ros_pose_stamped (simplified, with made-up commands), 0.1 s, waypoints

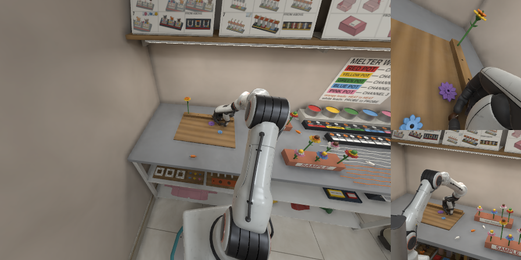R 735 -124 14, 0 0 -100, 77 64 0, 4, tips 24 47 155, 26 82 157, 9 61 105, -14 57 94, -31 55 84. Base. Camera 23 146 689, 70 -8 -71, -12 -99 0
pose: {position: {x: 0.7346, y: -0.1235, z: 0.0139}, orientation: {x: -0.424, y: -0.906, z: -0.001, w: 0.000}}
gripper: {position: 0.0038}
thumb: {thumb_x: 0.0242, thumb_y: 0.0468, thumb_z: 0.1548}
index: {index_x: 0.0256, index_y: 0.0824, index_z: 0.1571}
middle: {middle_x: 0.0091, middle_y: 0.0614, middle_z: 0.1051}
ring: {ring_x: -0.0138, ring_y: 0.0571, ring_z: 0.0940}
little: {little_x: -0.0306, little_y: 0.0550, little_z: 0.0843}
base: {forward: 0.0000, left: 0.0000, turn_left: 0.000}

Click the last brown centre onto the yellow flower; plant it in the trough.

pose: {position: {x: 0.7343, y: -0.1238, z: 0.0142}, orientation: {x: -0.430, y: -0.903, z: 0.000, w: 0.000}}
gripper: {position: 0.0008}
thumb: {thumb_x: 0.0242, thumb_y: 0.0507, thumb_z: 0.1548}
index: {index_x: 0.0261, index_y: 0.0765, index_z: 0.1571}
middle: {middle_x: 0.0090, middle_y: 0.0617, middle_z: 0.1058}
ring: {ring_x: -0.0138, ring_y: 0.0571, ring_z: 0.0942}
little: {little_x: -0.0304, little_y: 0.0550, little_z: 0.0843}
base: {forward: -0.0003, left: -0.0004, turn_left: 0.000}
